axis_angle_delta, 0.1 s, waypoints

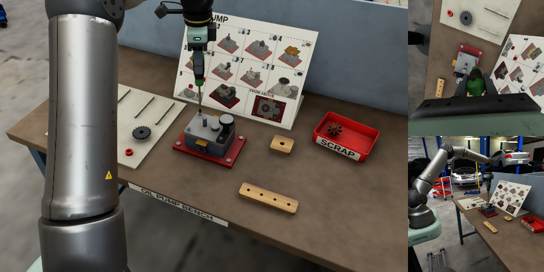R 637 128 249, 0 0 -100, 91 41 0, 33. Camera -47 -217 741, 64 31 -70, 43 -90 -1

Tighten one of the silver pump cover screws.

position: 0.0 0.0 0.0; rotation: 0.00 0.00 1.00 28.0; gripper: 0.1
